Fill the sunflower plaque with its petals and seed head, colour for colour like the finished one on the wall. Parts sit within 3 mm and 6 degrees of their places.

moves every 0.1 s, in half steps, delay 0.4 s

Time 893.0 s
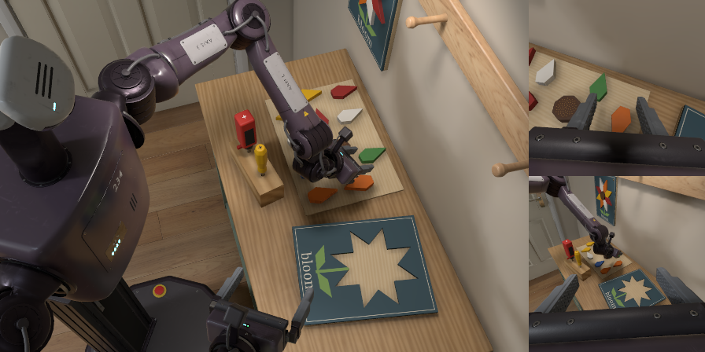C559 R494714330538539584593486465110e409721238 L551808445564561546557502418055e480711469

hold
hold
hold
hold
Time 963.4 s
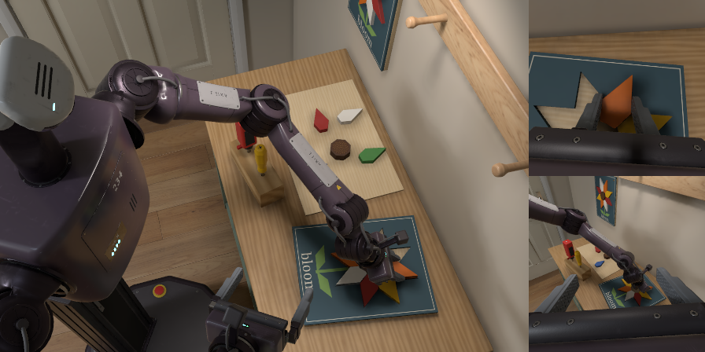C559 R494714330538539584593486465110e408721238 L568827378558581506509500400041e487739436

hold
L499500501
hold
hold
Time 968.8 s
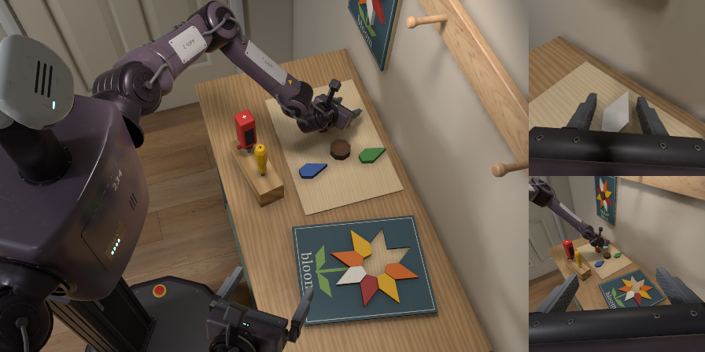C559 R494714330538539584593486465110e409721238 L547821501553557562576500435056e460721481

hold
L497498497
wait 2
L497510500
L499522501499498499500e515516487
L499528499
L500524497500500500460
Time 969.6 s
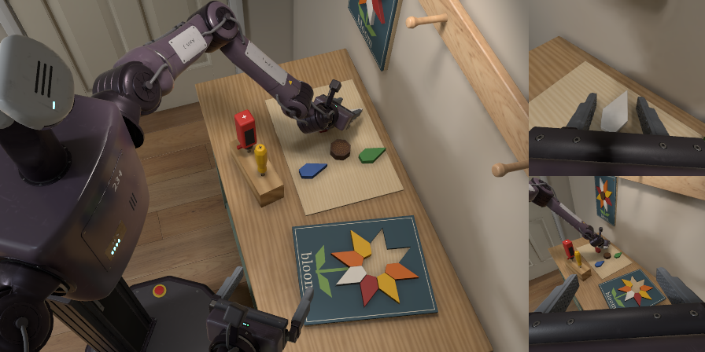C559 R494714330538539584593486465110e409721238 L547821501553557562576500435056e460722481

L497520497500500500460
L497512500501500499460
hold
L497500497500500500460
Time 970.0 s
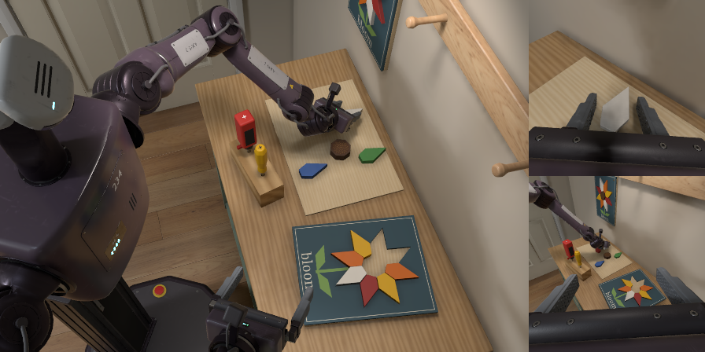C559 R494714330538539584593486465110e409721238 L548825501553557562576499435056e462724479

L499498499500500500490
L499498499500500500490
L499498499500500500490
hold
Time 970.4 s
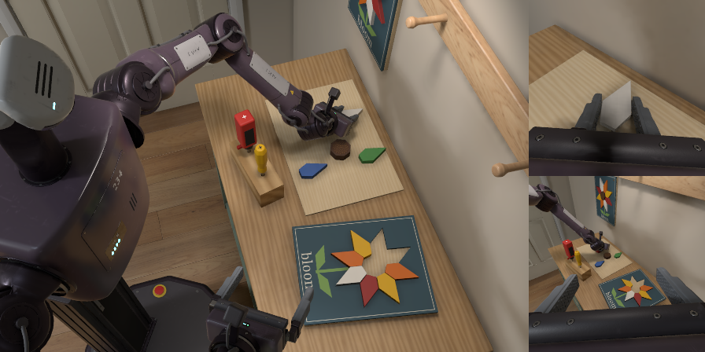C559 R494714330538539584593486465110e409721238 L548829501553557562576500435041e462727478

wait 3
L497480500
L498462496
L502450480
L505448459
L510452433
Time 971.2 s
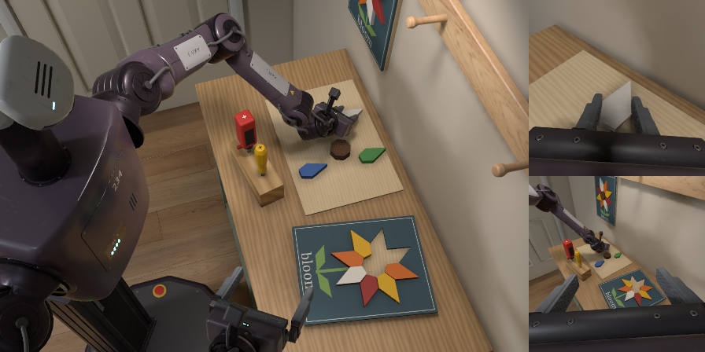C559 R494714330538539584593486465110e409721238 L548829501553557563576500435041e463727477

L515462413
L516472403
L516478400
L516482400
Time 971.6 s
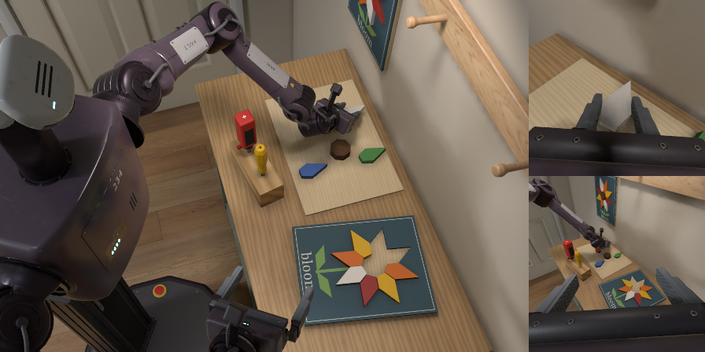C559 R494714330538539584593486465110e409721238 L548820497553557562576500435041e461721481

L515484402
L516488400
L514492399
L514494399
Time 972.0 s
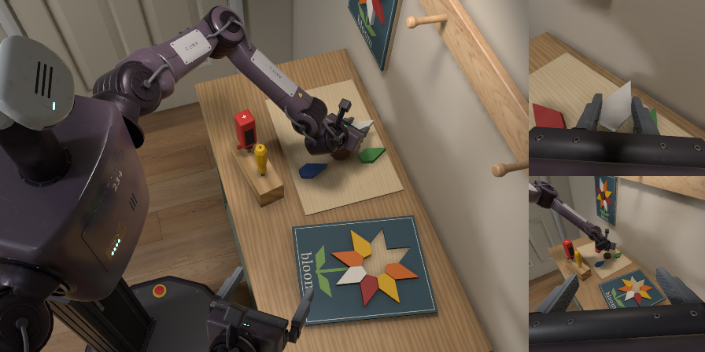C559 R494714330538539584593486465110e409721238 L552813476553557562576500435041e464724478

L516494400
L517496399
L516498400
L516500400
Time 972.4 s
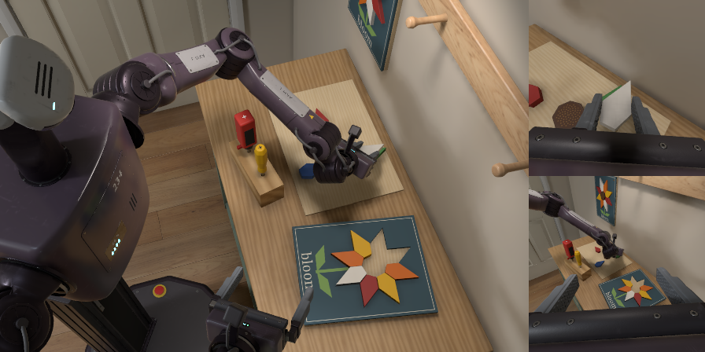C559 R494714330538539584593486465110e409721238 L556811454553557562576500435041e470733469

L516502400
L516506400
L516508400
L515510402
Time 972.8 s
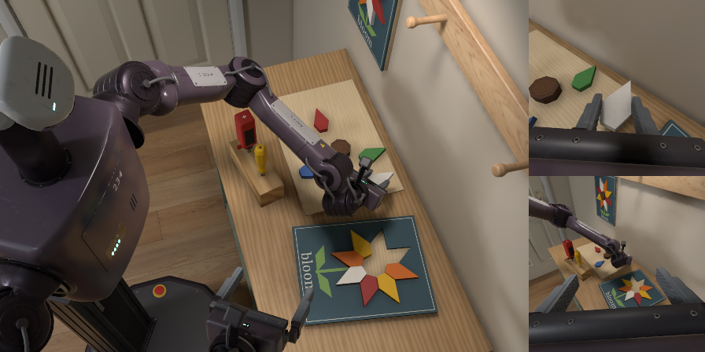C559 R494714330538539584593486465110e409721238 L560811432553557563576500435041e476741455

L513516406
L511522420
L509528437
L504530466
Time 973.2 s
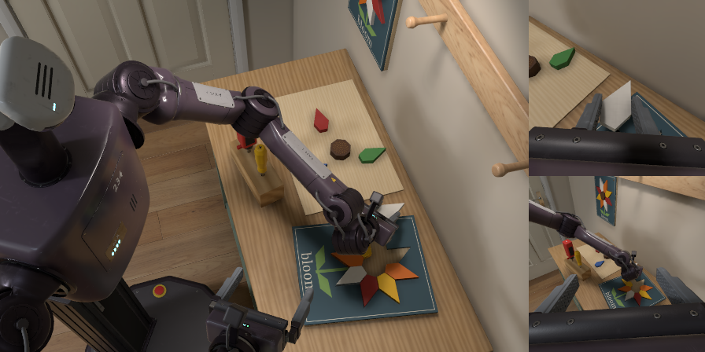C559 R494714330538539584593486465110e409721238 L564812410553557563576500435041e482746437

L500528489
L499518501
hold
hold
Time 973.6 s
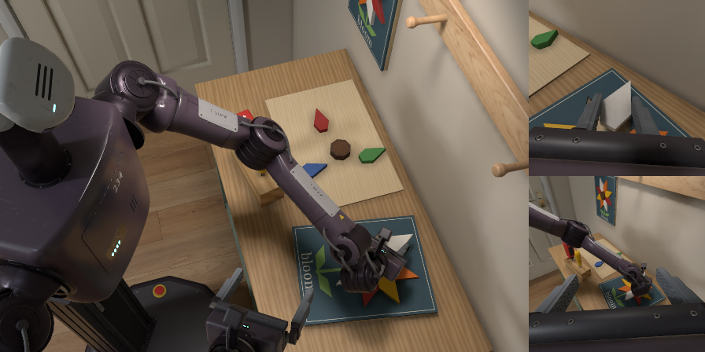C559 R494714329538539584593486465110e409721238 L567818392553557563576500436041e486746417

hold
hold
hold
hold
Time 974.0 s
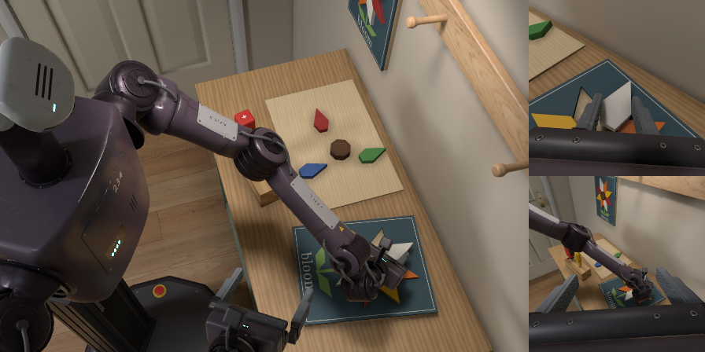C559 R494714330538539584593486465110e409721238 L568822390553557563576500435041e485746412

hold
hold
L496500507
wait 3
L497500500
L497504500500498500500
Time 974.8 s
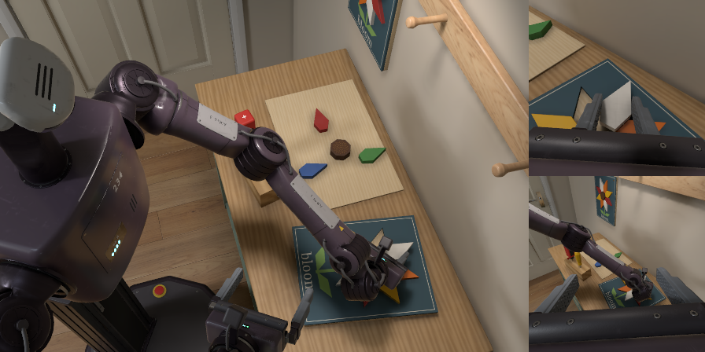C559 R494714330538539584593486465110e409721238 L568822390553557562576500435041e485746413

L496506502
L496506502
L496506502
L494506500
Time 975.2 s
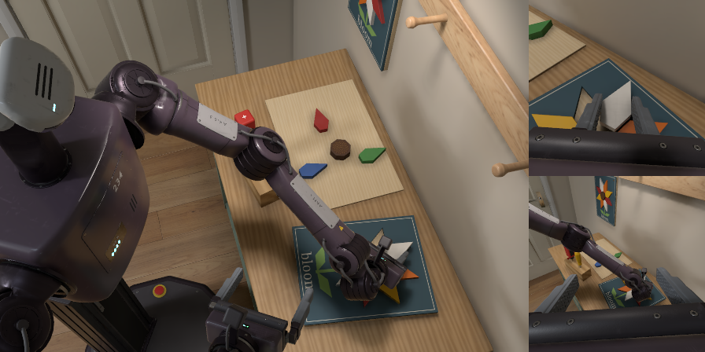C559 R494714330538539584593486465110e409721238 L567823390553557563576500435041e485746413

L493508499
L494508500
L499508501
L502506504
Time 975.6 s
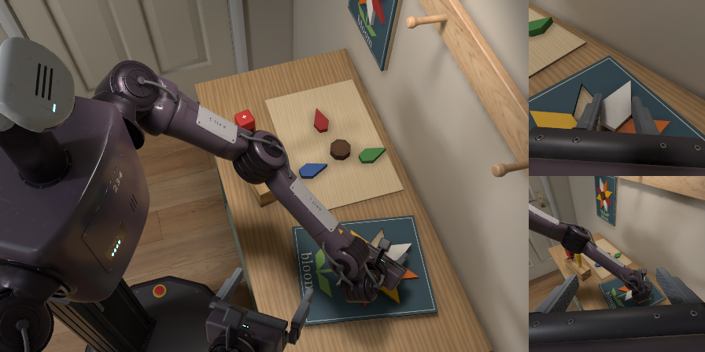C559 R494714330538539584593486465110e409721238 L567824390553557563577500436041e485746411

L503504506
L502504504
L499504501
hold
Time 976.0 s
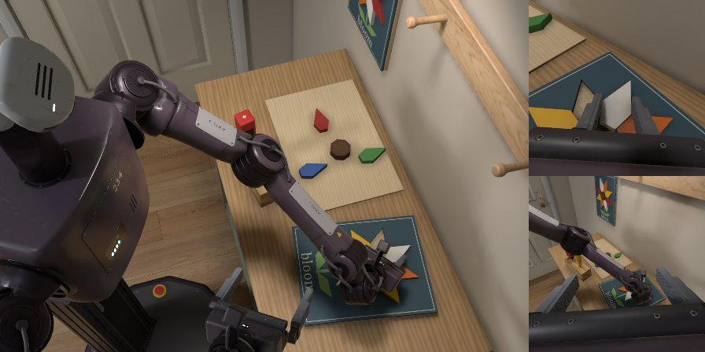C559 R494714330538539584593486465110e409721238 L567827390553557563577500436041e484746409

hold
L499498501
hold
hold
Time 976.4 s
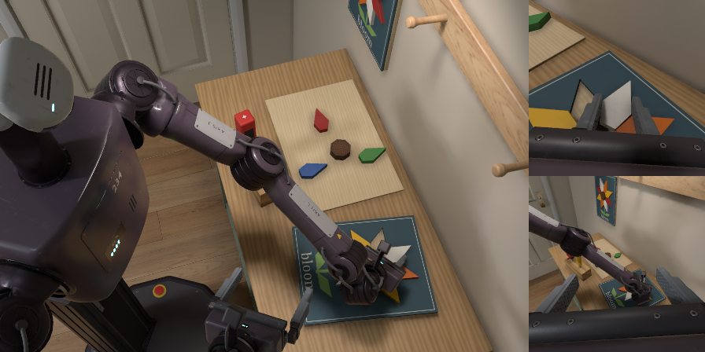C559 R494714330538539584593486465110e409721238 L567828390553557563577500436041e484746407

hold
L497498503500500500510
L499498501500500500508
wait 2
L497498503
L496486504
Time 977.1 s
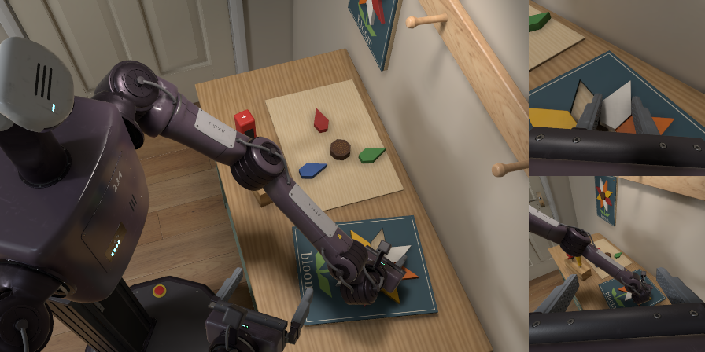C559 R494714330538539584593486465110e409721238 L567828390552557563577501436041e484746407

L496466504499500499540
L495442509497500500540
L492424514499502501540
L487416532499504501540
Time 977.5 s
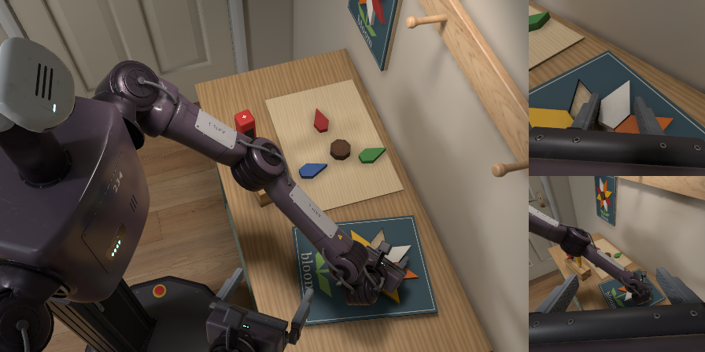C559 R494714329538539584593486465110e409721238 L568827390553557563577501436049e484746407

L481416547499508501530
L476420565499510501500
L473430576499512501500
L469442586497512503500
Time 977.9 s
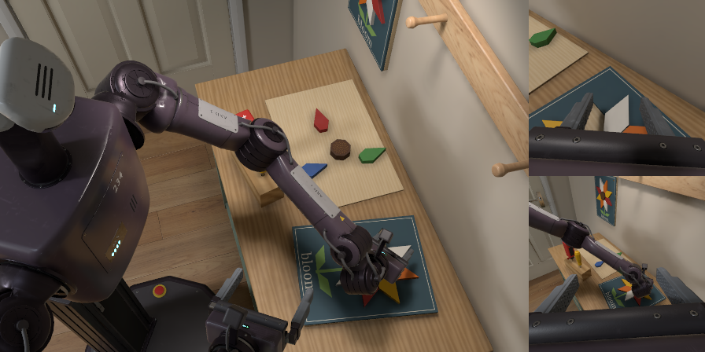C559 R494714330538539584593486465110e409721238 L567814392553558562576500435073e486745418

L465452591499514504500
L465462593499514504500
L465470593497514503500
L463476596497514503500
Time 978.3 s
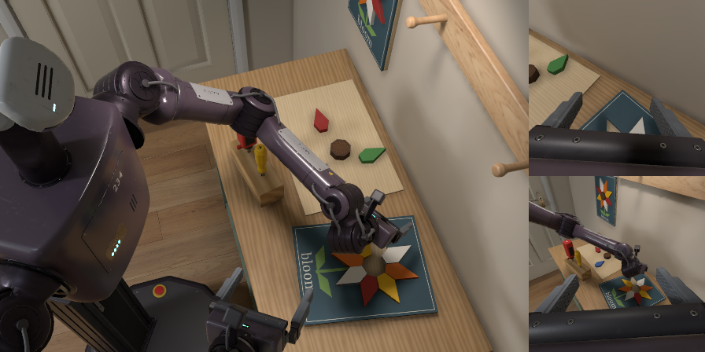C559 R494714330538539584593486465110e408721238 L561798406558560556570499428095e480747441

L463480596499516504500
L463486596499516504500
L463492596499516504500
L461500598499516504500
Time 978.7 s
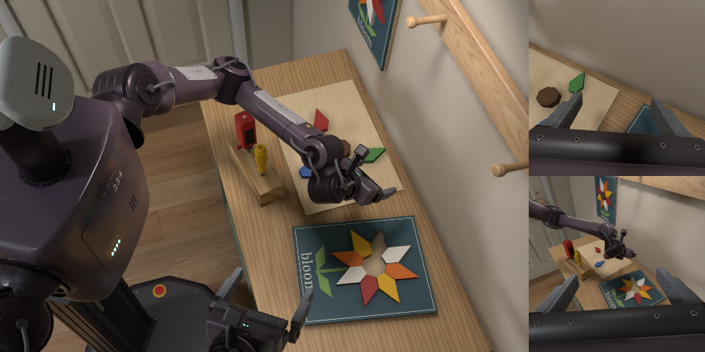C559 R494714330538539584593486465110e409721238 L554790426562562548561499421095e467744462

L461504598497516503500
L463508596497516503500
L463514593499516504500
L463520593499516504500
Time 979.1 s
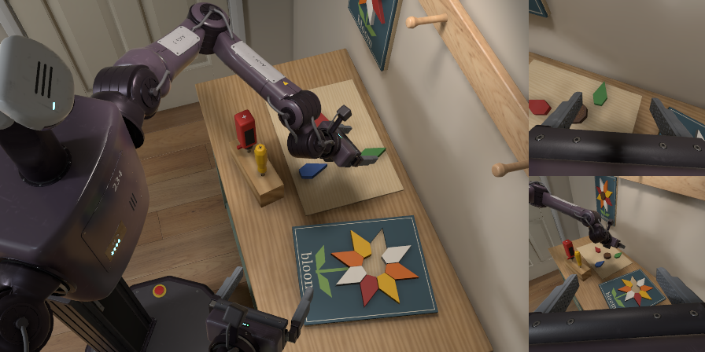C559 R494714330538539584593486465110e409721238 L546788447566564539551500414095e456724482

L464526592499516504500
L467534589497516503500
L467544586497516503500
L469558578500514503500
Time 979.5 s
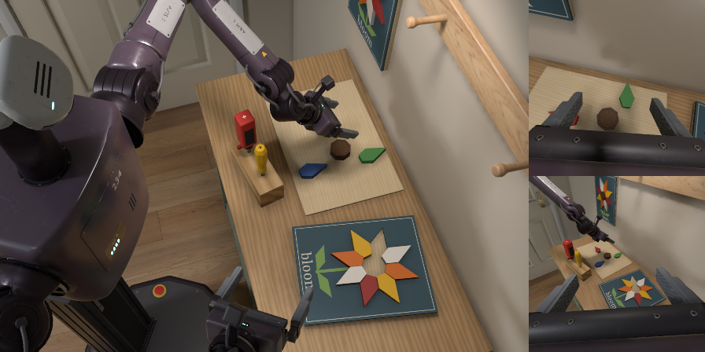C559 R494714330538539584593486465110e409721238 L538791469568567530540500408095e448694489

L471570566500512503500
L478576550499508501500
L486574530500504500500
L491562513500502500500
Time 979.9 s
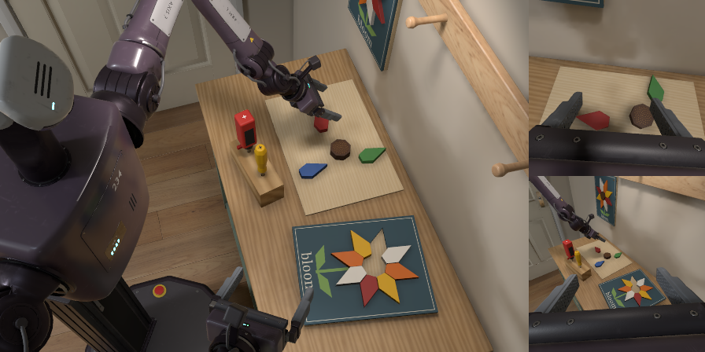C559 R494714330538539584593486465110e409721238 L531800488569570520528500404095e447683488

L494544503
L497524500
L497508497
hold
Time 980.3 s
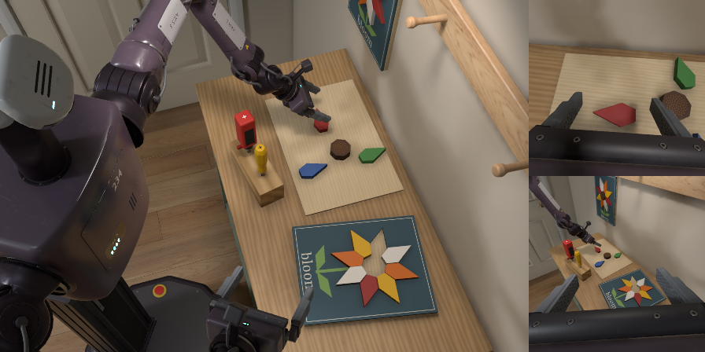C559 R494714330538539584593486465110e409721238 L527817498569571516523500403095e448696489

hold
hold
hold
hold
